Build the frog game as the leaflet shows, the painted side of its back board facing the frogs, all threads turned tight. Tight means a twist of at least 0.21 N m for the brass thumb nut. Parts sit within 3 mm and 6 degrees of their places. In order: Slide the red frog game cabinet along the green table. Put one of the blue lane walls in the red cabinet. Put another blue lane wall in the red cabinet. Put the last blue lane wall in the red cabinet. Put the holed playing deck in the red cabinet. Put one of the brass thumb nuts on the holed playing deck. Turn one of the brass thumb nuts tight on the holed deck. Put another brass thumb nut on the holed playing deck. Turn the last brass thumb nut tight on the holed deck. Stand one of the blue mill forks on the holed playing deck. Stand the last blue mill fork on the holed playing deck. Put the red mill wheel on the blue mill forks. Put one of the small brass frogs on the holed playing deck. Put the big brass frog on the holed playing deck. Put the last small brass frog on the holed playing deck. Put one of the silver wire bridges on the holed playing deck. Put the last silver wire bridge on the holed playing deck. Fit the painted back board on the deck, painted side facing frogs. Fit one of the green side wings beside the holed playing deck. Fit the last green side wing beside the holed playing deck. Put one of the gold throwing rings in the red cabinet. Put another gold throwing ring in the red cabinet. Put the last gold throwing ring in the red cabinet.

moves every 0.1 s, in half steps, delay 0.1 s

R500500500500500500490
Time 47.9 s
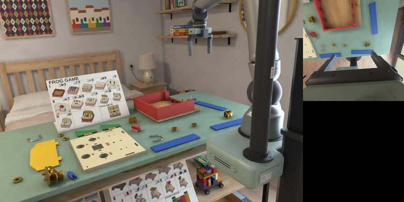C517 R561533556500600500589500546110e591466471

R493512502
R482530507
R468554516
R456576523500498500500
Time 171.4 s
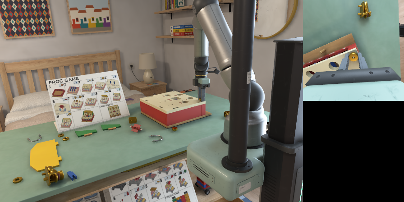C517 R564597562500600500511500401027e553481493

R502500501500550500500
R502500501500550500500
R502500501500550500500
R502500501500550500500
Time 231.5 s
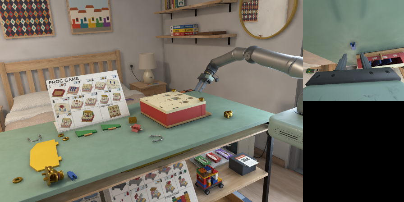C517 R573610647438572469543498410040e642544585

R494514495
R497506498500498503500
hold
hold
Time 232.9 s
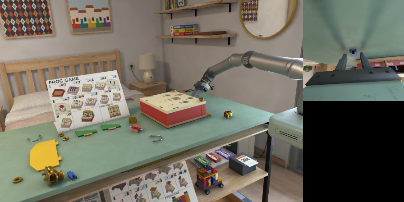C517 R565620643436571469543500410040e639549584

hold
R500500500
R500500500500500500468
R500500500
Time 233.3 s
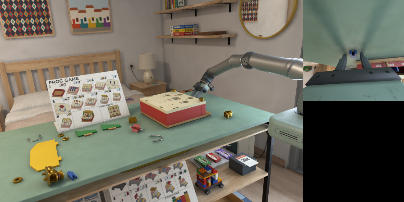C517 R565621643436571469543500410040e639550584

hold
hold
hold
hold
R500478500
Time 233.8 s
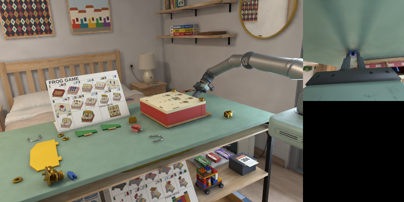C517 R565621643436571469543500410019e639549584

R498456496504500501500
R489432482516494502500
R478418466529486501500
R469406458540480502500
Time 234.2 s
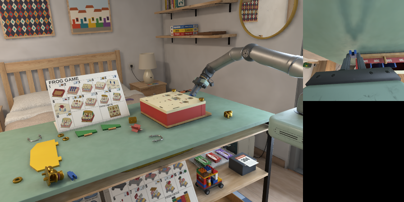C517 R562607639437573475547511413019e638531579

R465406452546478501500e486374431
R467416451547478500500e487388426
R468434452548476498500
R471460459551474495500
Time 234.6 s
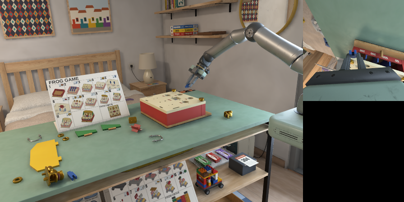C517 R554589629439579493561541432019e635506564

R471480459550474492500
R471492462550474492500
R474498464550472489500
R476500465549474487500
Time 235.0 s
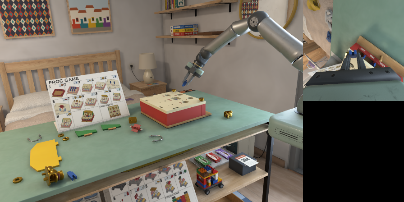C517 R548587620444582512576556466019e633496552

R474500464548474485500
R474500461547474483500
R474500464545474479500
R474498464545474476500
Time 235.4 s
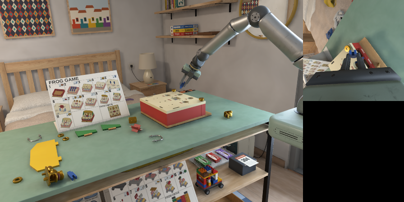C517 R542587612451581531586551503019e626492540

R476500462545474476500
R473500458544476473500
R469500455544476473500
R459498440540478472500
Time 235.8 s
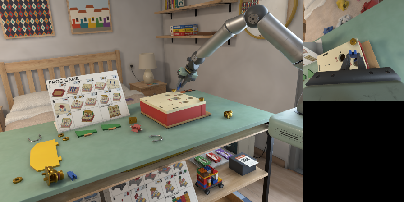C517 R536586603458577549590526535019e614493520

R456498431534482473500
R457500434528486478500
R465506450522490484500
R480514473511494491500
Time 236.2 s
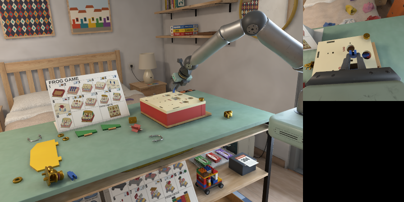C517 R527586590465571561587502549019e604501497

R494520491
R502514501
R501508498
hold
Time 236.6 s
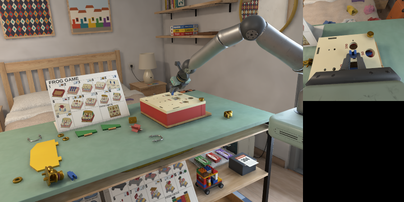C517 R526589588465571561587500550019e602503496

hold
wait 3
R499504502
R499508502
R502510501497500500500
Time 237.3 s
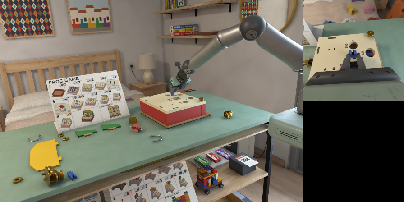C517 R526590588465571561587500550019e602504496

R502510501
R500510500
R498512499
R500512500
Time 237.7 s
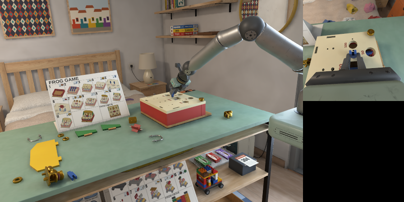C517 R526592589465571560587501550019e601505497

R500512500
R501512498
R501512498
R500510500
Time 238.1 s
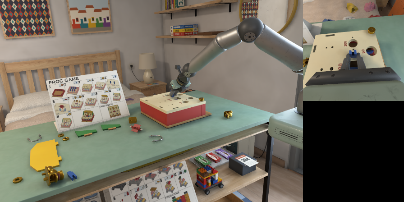C517 R526595589465571561587501550019e600506497

R500506500
hold
hold
R500500500500500500500
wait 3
R500500500500500500515
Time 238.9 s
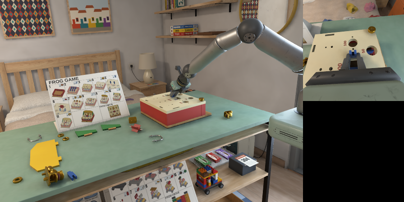C517 R526595589464571561587501550019e600506497

hold
hold
hold
hold
R507488488498500499500
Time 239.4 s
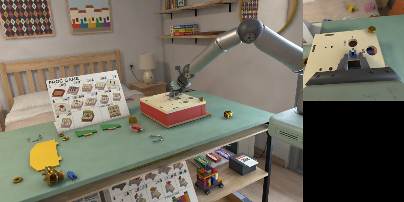C517 R526595589464571561587501550034e600506497

R516474472
R519462447
R515458429502500501500
R508472449
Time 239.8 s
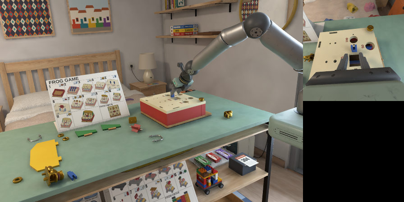C517 R530588578464571561587501550034e606500487

R503490482e512486494
R500500503500500500500e508488516
Re505490516
R492504470502498501506
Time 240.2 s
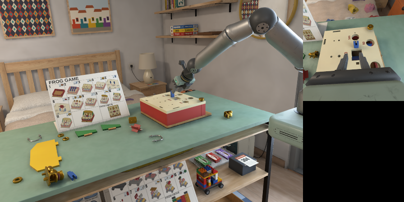C517 R530586575464571561587501550034e608497488

R479506420503498502500
R470508382506496502500
R469508376506496502500
R470504382505496504500
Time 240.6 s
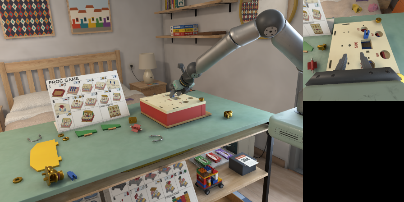C517 R524588553461568562585501552040e609502469

R471502387505496504500e519528420
R474502400505498504500e517526433
R479500417505498504500e515524446
R483498438503498502500e513518462
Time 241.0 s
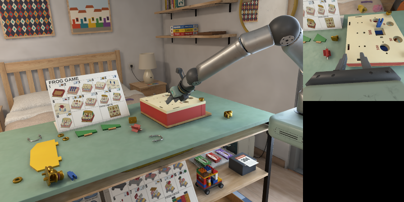C517 R518588531458565564584502554040e613508454

R490500460503498500500e508510479
R494500478e504504491
Re501502496
hold
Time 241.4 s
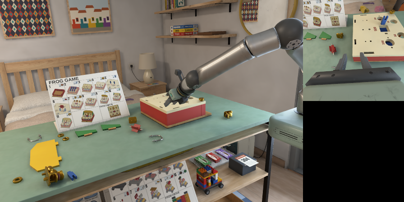C517 R517588525457564564583501555040e614509451

R500500500
hold
Re501494506
Re499488514
Re500484520
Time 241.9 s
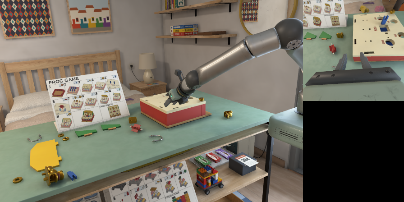C517 R517588525457564564583501555040e614508452

Re499482522
Re499484519
hold
hold
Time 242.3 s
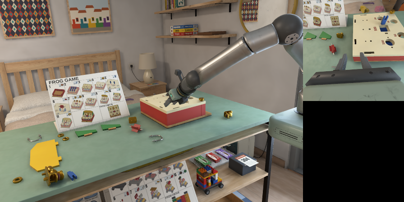C517 R517588525457564564583501555040e613505456

hold
B500501500
B500507500
B500517500
B500529500
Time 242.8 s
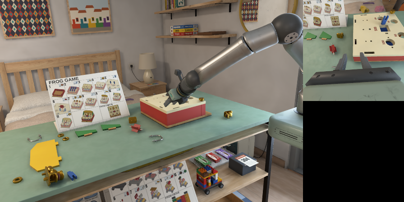C517 R515588524457564564583501555040e610505454

B500539500
B500547500
B500553500
B500559500
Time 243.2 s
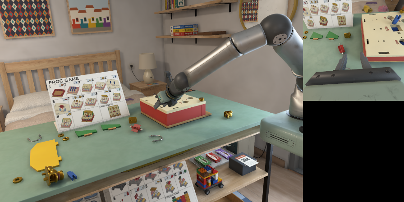C517 R499588516457564564583501555040e593505445

B500563500
B500565500
B499565500
B499563500
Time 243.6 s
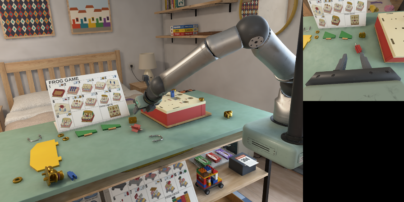C517 R474588503457564564583501555040e567505431

B500559500
B500554500
B500547501
B500539501
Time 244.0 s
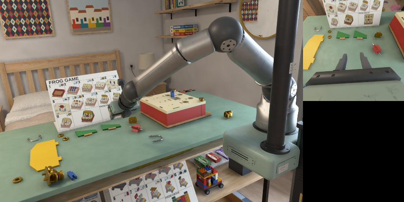C517 R451588491457564564583501555040e546505420

B500529500
B500519500
B500508500
hold
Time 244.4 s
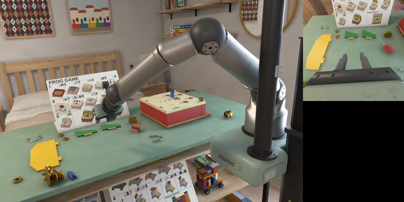C517 R441588485457564564583501555040e537505416

hold
hold
hold
hold
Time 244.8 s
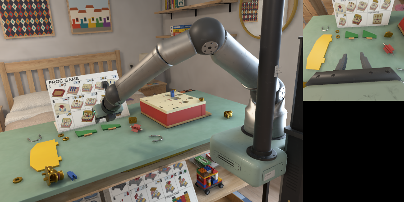C517 R441588485457564564583501555040e538505416

hold
Re499494509
Re498488516
R499500494
R493500475502500501500
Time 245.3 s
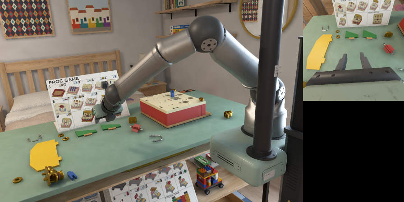C517 R441588485457564564583501555040e537504418

R484500451503498502500e505510484
R475498425503498502500e506516475
R471502404505498504500e506524465
R470516389506496502500e497528473
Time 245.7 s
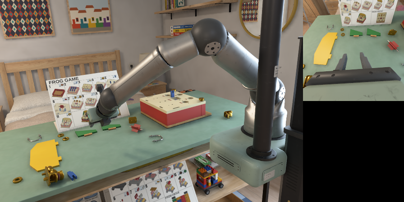C517 R436588469455561565583501556040e539507412

R467532389506496502500e487534481
R470552399506496505500e477548483
R474568404506496505500e475560480
R478574415505496504500e475568480
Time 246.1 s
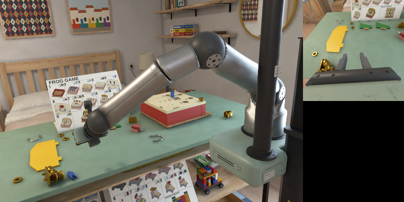C517 R429599446452557567581500559040e534518408

R483570425503496502500e480566480
R486560441503496502500e483560483
R487546453503498502500e488552486
R492530470502498501500e490534493
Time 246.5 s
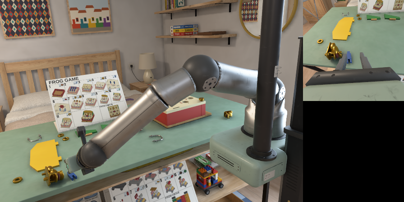C517 R426612432450554567580500560040e530531404

R496518482e498520493
R497508490e500510497
hold
hold
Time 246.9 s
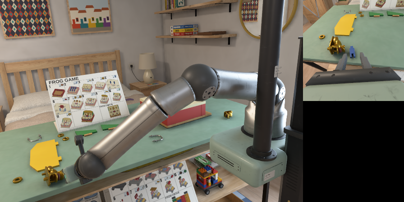C517 R425615430449554567579500561040e530534404

R500500500
hold
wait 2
R489510509502496501500
R476518520502492501500
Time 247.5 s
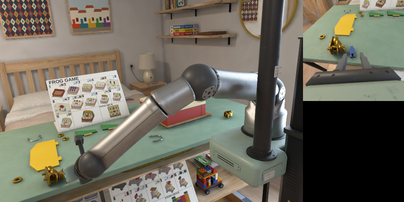C517 R425615430448554567579500561040e529535404

R474522526500492500500
R475520524500494500500
R480518520
R487512515
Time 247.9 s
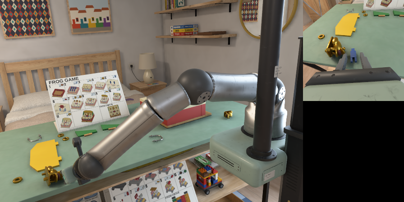C517 R419620435445553565576499565040e526539407

R493506510
hold
hold
R500500500500500500468
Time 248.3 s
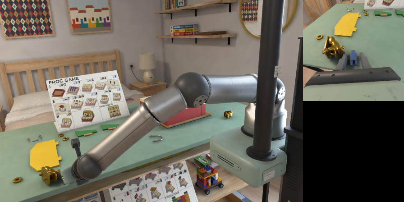C517 R418621437445553564576499565040e525540407

hold
hold
hold
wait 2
R500478500
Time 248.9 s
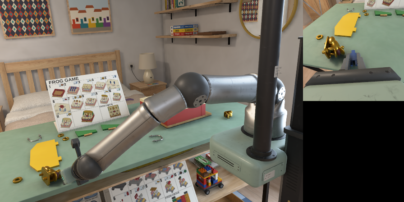C517 R418621437445553564576499565019e525540407

R500452500
R501434498
R504426505498500499500
R522422528494500495500
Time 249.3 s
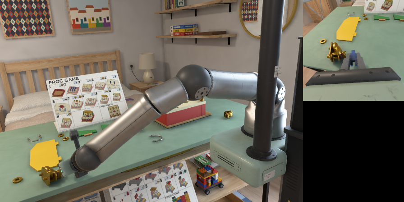C517 R418610436445553564576500565019e528530408

R541424555486500492500
R557430571481502489500
R564436579479502487500
R569446585476502485500
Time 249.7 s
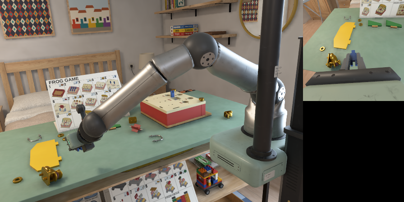C517 R428593449449563558576502565019e536505419

R574458591475502484500
R576476595473502483500
R578492597473502480500
R580500598473502480500
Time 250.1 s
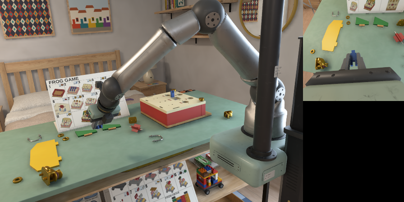C517 R445586469458579544577506564019e545486441

R581502596470504480500
R581504596470504480500
R580504598471502479500
R581504596471502479500
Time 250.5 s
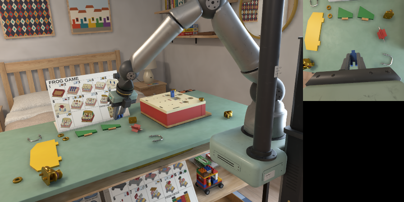C517 R463586490471592526579508560019e553479465

R581502596470502480500
R581502599473502480500
R581502599473504480500
R581502596472504477500
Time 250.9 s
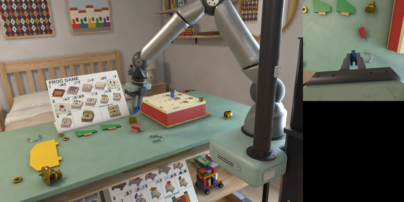C517 R481586512485599506582508557019e560478483

R581500596472502477500
R581500596474504478500
R582500595474504478500
R582500595474502478500
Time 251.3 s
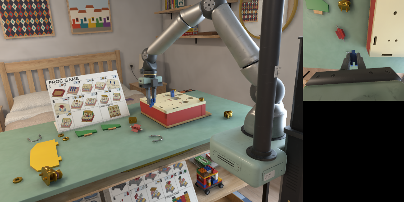C517 R500586533501599485584507553019e562483498

R581500596475502480500
R581498596477502481500
R579498595478504479500
R576498593481502481500
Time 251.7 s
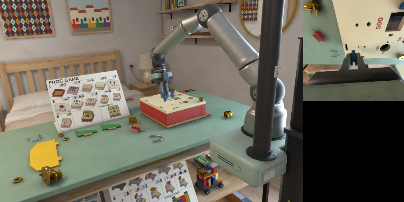C517 R518586554516593466586504551019e562494514

R571500586485500484500
R560502571487502488500
R544506555490502490500
R525512530495500494500
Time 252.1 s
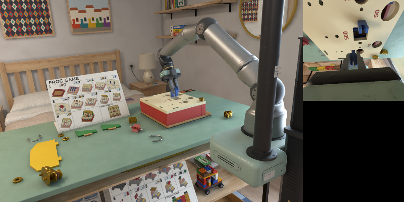C517 R532586571525586455587501549019e563506527

R507518510
R500514500
R500508500
hold
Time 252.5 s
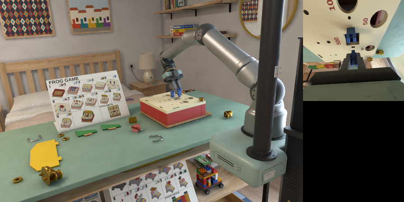C517 R534589574526585454587500549019e563508528

hold
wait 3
R500504500
R500508500
R500512500
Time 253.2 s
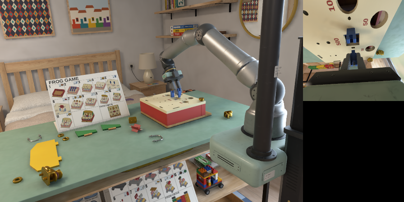C517 R534590574526585454587500549019e563508528

R501512498502500501500
R501510498
R500510500
R499512502
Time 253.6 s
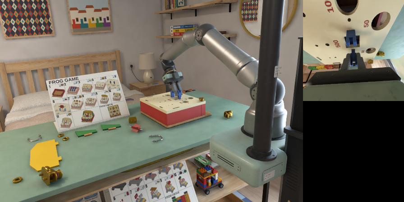C517 R535592574526585455587500549019e563509529

R500510500
R500514500
R500514500
R500510500
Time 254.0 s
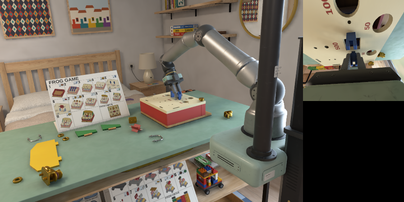C517 R535595574526585454587500549019e563510529

R500508500
hold
hold
R500504500500500500515
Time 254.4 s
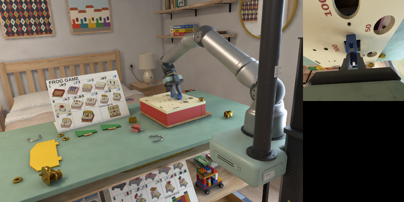C517 R535596574526585455587500549019e562510529

hold
hold
hold
R498492503
